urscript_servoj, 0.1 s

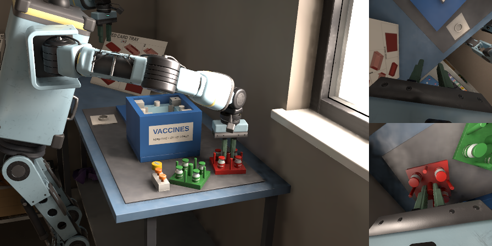R joints 108 48 -113 74 -83 67 -53, 556 -389 57, 0 0 -100, -98 22 0, 15. L joints 134 85 -88 133 111 -108 -7, 295 372 319, 0 0 -100, -85 -52 0, 34. Torso joints 472. Base. Camera -97 -1655 715, 34 87 -36, 94 -35 3
servoj([1.8780, 0.8322, -1.9792, 1.2829, -1.4513, 1.1744, -0.9258]) # right
rq_move(221) # right
servoj([2.3398, 1.4751, -1.5444, 2.3140, 1.9426, -1.8873, -0.1208]) # left
rq_move(175) # left
set_torso([0.472])
set_base([0.000, 0.000, 0.0000])

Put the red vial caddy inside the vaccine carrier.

servoj([1.9573, 0.8499, -1.9972, 1.3209, -1.4262, 1.2218, -0.9173]) # right
rq_move(254) # right
servoj([2.3414, 1.4770, -1.5430, 2.3146, 1.9437, -1.8886, -0.1216]) # left
